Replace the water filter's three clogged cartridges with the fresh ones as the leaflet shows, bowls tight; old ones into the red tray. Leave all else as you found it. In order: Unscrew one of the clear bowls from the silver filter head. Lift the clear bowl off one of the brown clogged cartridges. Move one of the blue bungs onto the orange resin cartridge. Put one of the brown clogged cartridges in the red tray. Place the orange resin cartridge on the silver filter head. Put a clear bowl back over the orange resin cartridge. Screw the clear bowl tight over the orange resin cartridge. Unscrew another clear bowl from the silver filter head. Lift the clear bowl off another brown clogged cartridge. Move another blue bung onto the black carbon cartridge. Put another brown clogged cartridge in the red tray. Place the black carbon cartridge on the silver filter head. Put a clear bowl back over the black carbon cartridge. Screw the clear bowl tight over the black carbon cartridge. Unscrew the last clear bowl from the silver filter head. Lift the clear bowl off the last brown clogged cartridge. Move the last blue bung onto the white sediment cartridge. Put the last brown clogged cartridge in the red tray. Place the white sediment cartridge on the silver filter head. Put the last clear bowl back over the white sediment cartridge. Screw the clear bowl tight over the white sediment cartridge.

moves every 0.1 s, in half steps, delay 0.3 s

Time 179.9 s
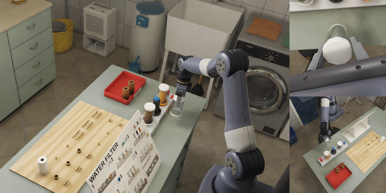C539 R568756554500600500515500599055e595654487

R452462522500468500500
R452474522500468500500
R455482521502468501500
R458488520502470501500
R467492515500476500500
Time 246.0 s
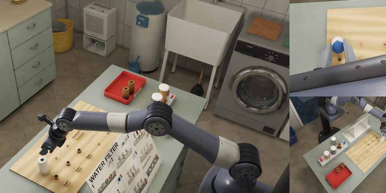C539 R422764462452588507514499599026e532694446

hold
hold
hold
hold
R504496502
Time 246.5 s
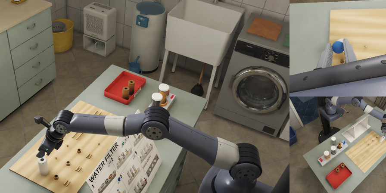C539 R421764461452587507514500599026e531695446

R503496503
hold
R504498502
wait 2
R504506502
R503516503
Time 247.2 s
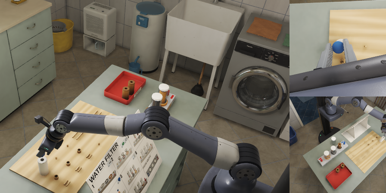C539 R421764462452587507514500599026e531695446

R503522503
R501522503
R504522502
R504518502
hold
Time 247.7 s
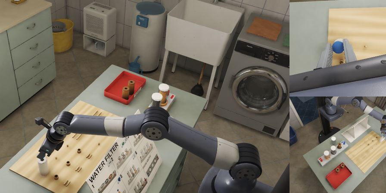C539 R421768462452587507514500599026e531697446

hold
R502494501
R502482501
R502470501
R504468502
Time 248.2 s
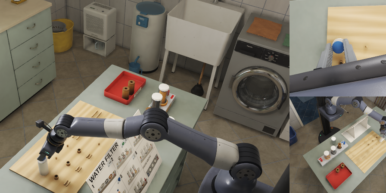C539 R421770462452587506514500599026e531698447

R504480502
hold
hold
hold
R500510500
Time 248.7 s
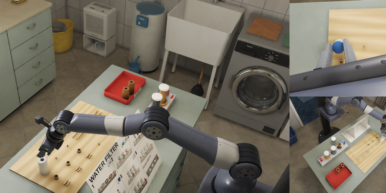C539 R421765462452587507514500599026e531696446

R500524500
R500528500
R502520501
R502510501
hold
hold
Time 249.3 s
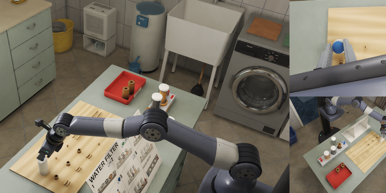C539 R421770462452587507514500599026e530699447

hold
R504506502
R504512502
R502510501
R502500501500500500520
hold
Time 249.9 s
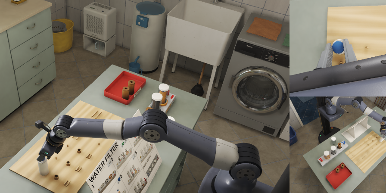C539 R421773462452587507514500599026e530700447

hold
hold
hold
hold
R502482501
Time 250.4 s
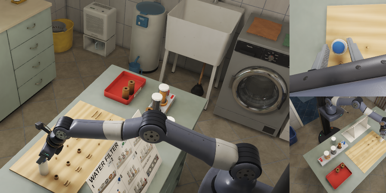C539 R421773462452588507514500599046e530700447

R502464501500500500512
R504440500
R504424500
R504404502
R508398506
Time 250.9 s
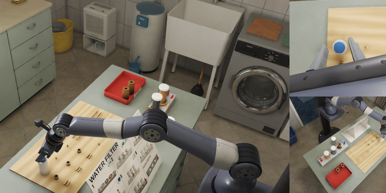C539 R420767462452588507514500599056e531697446

R525398518498504499500
R545408532498508499500
R566430548497512497500
R579448558496514494500
R585460563496516494500
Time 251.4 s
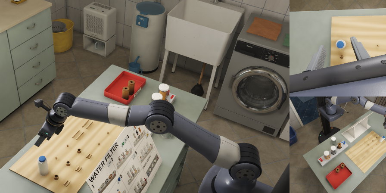C539 R427739467453588508518501598058e537684447

R586466562498518495500
R588466562498518495500
R587466564495516496500
R589468565495516496500
R589474565498518495500
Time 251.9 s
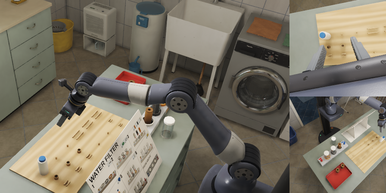C539 R450729484458590512533503594058e552663452

R592486564498518495500
R590502563498518495500
R587520564498516495500
R585534563498516495500
R582544557498516495500
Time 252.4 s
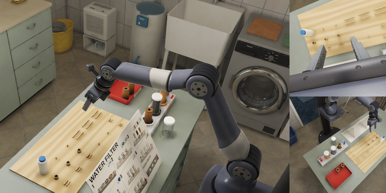C539 R471725499463592515547504588058e567652457

R580548556500516496500
R582550557500516496500
R582548557499518497500
R583550560499518497500
R579548558501516498500
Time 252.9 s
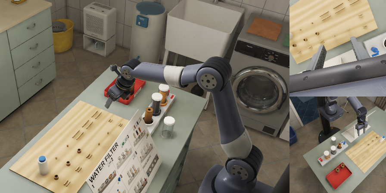C539 R493737516470593519559503581058e575649462

R582550557502516496500
R580548556500516496500
R581550559499516497500
R582550557501516498500
R573544551501514498500
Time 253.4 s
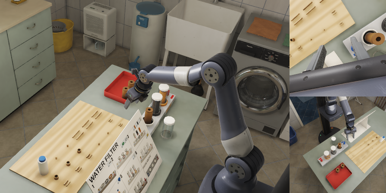C539 R514751532475594523571502570058e580649470

R561536544501512498500
R547528532501510498500
R532518521501508498500
R517510510
hold
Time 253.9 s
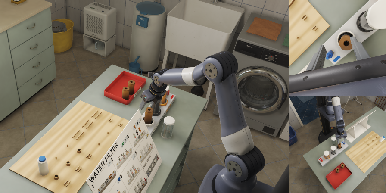C539 R532762545479594525579501561058e583653478

hold
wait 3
R501498498
R500500496
hold
hold
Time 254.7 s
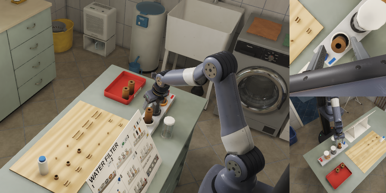C539 R534764546481595526580500559058e583653479

R502498501
R502500501
R500510500
R501522498
R501534498
R501542498
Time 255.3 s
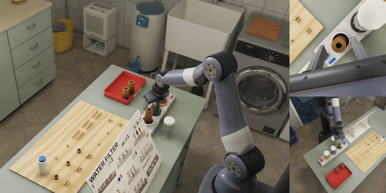C539 R534764546481595526580500559058e583654480

R501540498
R501528498
R501514498
hold
hold
